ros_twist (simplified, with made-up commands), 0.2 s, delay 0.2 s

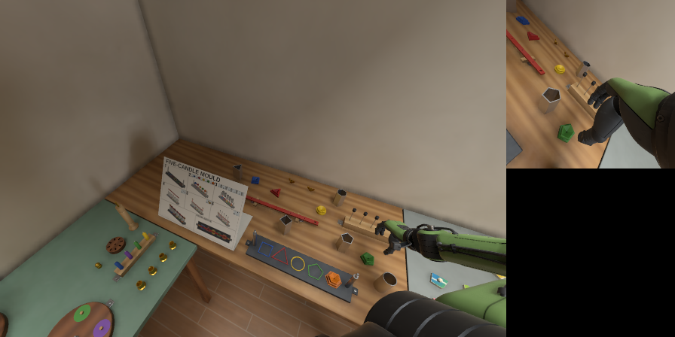R 284 -603 936, 0 0 -100, 87 -49 0, 59, tips 15 10 125, 23 84 126, 6 84 125, -10 40 66. Base. Camera 126 -31 1645, 67 -27 -69, -37 -93 0

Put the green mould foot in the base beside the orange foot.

twist: {linear: {x: 0.005, y: -0.004, z: -0.104}, angular: {x: 0.00, y: 0.00, z: 0.00}}
gripper: {position: 0.060}
thumb: {thumb_x: 0.000, thumb_y: 0.000, thumb_z: 0.000}
index: {index_x: 0.000, index_y: 0.000, index_z: 0.000}
middle: {middle_x: 0.000, middle_y: 0.000, middle_z: 0.000}
ring: {ring_x: 0.000, ring_y: 0.000, ring_z: 0.000}
cmd_vel: {linear: {x: 0.000, y: 0.000}, angular: {z: 0.00}}
